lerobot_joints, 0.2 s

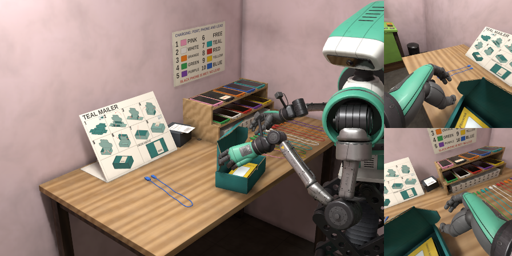R joints 23 54 -45 141 -2 -86 133, 450 -157 161, 60 43 -68, 57 -82 -1, 38, tips 15 21 125, 24 73 126, 6 73 125, -10 40 66, -21 39 59. L joints -2 19 -14 140 -9 -77 89, 462 163 163, 55 -47 -69, -65 -76 0, 38, tips 15 -20 124, 24 -73 125, 6 -73 125, -10 -40 66, -21 -39 60. Torso joints 278. Base. Camera -32 1623 921, 37 -85 -38, -92 -39 -2
{"right_j1.pos": 23.3, "right_j2.pos": 54.3, "right_j3.pos": -44.8, "right_j4.pos": 141.0, "right_j5.pos": -2.5, "right_j6.pos": -86.5, "right_j7.pos": 133.1, "right_grip.pos": 39, "right_thumb_x.pos": 14.9, "right_thumb_y.pos": 20.5, "right_thumb_z.pos": 124.6, "right_index_x.pos": 24.2, "right_index_y.pos": 73.3, "right_index_z.pos": 125.7, "right_middle_x.pos": 6.1, "right_middle_y.pos": 73.1, "right_middle_z.pos": 125.3, "right_ring_x.pos": -9.7, "right_ring_y.pos": 40.2, "right_ring_z.pos": 65.8, "right_little_x.pos": -21.3, "right_little_y.pos": 38.6, "right_little_z.pos": 59.3, "left_j1.pos": -2.2, "left_j2.pos": 18.9, "left_j3.pos": -13.9, "left_j4.pos": 139.6, "left_j5.pos": -9.1, "left_j6.pos": -76.8, "left_j7.pos": 88.8, "left_grip.pos": 39, "left_thumb_x.pos": 15.0, "left_thumb_y.pos": -20.5, "left_thumb_z.pos": 124.2, "left_index_x.pos": 23.6, "left_index_y.pos": -73.1, "left_index_z.pos": 125.1, "left_middle_x.pos": 6.0, "left_middle_y.pos": -73.1, "left_middle_z.pos": 124.9, "left_ring_x.pos": -9.7, "left_ring_y.pos": -39.8, "left_ring_z.pos": 66.1, "left_little_x.pos": -20.8, "left_little_y.pos": -39.1, "left_little_z.pos": 59.7, "t1.pos": 277.7, "forward.pos": 0.0, "left.pos": 0.0, "turn_left.pos": 0.0}

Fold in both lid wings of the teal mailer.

{"right_j1.pos": 28.2, "right_j2.pos": 53.7, "right_j3.pos": -44.3, "right_j4.pos": 136.5, "right_j5.pos": 4.9, "right_j6.pos": -81.6, "right_j7.pos": 126.6, "right_grip.pos": 29, "right_thumb_x.pos": 14.9, "right_thumb_y.pos": 26.5, "right_thumb_z.pos": 124.6, "right_index_x.pos": 24.2, "right_index_y.pos": 67.3, "right_index_z.pos": 125.7, "right_middle_x.pos": 6.1, "right_middle_y.pos": 68.0, "right_middle_z.pos": 125.3, "right_ring_x.pos": -9.7, "right_ring_y.pos": 40.1, "right_ring_z.pos": 65.8, "right_little_x.pos": -20.7, "right_little_y.pos": 38.8, "right_little_z.pos": 58.9, "left_j1.pos": 5.3, "left_j2.pos": 20.5, "left_j3.pos": -13.9, "left_j4.pos": 133.8, "left_j5.pos": -0.6, "left_j6.pos": -76.7, "left_j7.pos": 83.1, "left_grip.pos": 32, "left_thumb_x.pos": 15.0, "left_thumb_y.pos": -24.5, "left_thumb_z.pos": 124.2, "left_index_x.pos": 23.6, "left_index_y.pos": -69.2, "left_index_z.pos": 125.1, "left_middle_x.pos": 6.0, "left_middle_y.pos": -69.2, "left_middle_z.pos": 124.9, "left_ring_x.pos": -9.9, "left_ring_y.pos": -40.2, "left_ring_z.pos": 66.8, "left_little_x.pos": -20.5, "left_little_y.pos": -39.1, "left_little_z.pos": 59.8, "t1.pos": 278.5, "forward.pos": -0.1, "left.pos": 0.1, "turn_left.pos": 0.0}
